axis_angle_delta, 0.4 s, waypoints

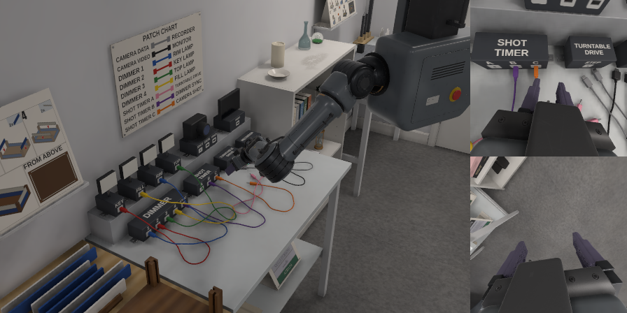R 448 -489 176, 0 0 -100, 0 -100 0, 94. L 482 421 69, 62 21 -75, 32 -95 0, 35. Base. Camera -1008 1194 1126, 76 -40 -51, -47 -88 0

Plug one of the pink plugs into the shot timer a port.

right position: 0.0 0.0 0.0
left position: -2.0 -7.3 -0.1; rotation: 0.00 0.02 -1.00 24.8
base: 0.0 0.0 0.0
